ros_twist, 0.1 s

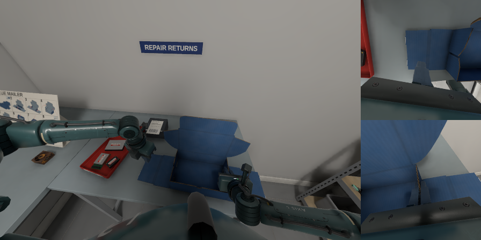R 406 -168 52, 83 -1 -56, -2 -100 -1, 2. L 391 193 97, 5 -9 -99, -28 -96 7, 0. Base. Head 7 40. Camera 113 11 578, 76 9 -64, 12 -99 0

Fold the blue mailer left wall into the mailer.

right_twist: {linear: {x: 0.000, y: 0.000, z: 0.000}, angular: {x: 0.00, y: 0.00, z: 0.00}}
right_gripper: {position: 0.003}
left_twist: {linear: {x: 0.109, y: 0.140, z: -0.138}, angular: {x: 0.22, y: 0.19, z: 0.55}}
left_gripper: {position: 0.000}
cmd_vel: {linear: {x: 0.000, y: 0.000}, angular: {z: 0.00}}
head: {pan: 0.00, tilt: 0.00}
